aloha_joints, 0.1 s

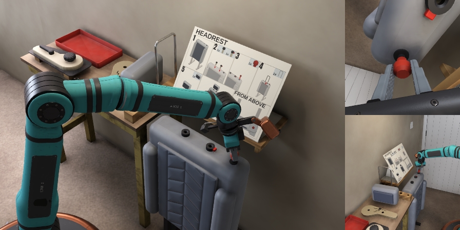R joints 14 9 103 -6 54 21, 756 -186 841, 22 -13 -97, 53 85 0, 29. Camera 26 -893 1864, 42 64 -65, 84 -54 1
[0.237, 0.153, 1.795, -0.096, 0.946, 0.364, 0.26]

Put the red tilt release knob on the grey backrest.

[0.201, 0.175, 1.770, -0.218, 1.027, 0.922, 0.00]
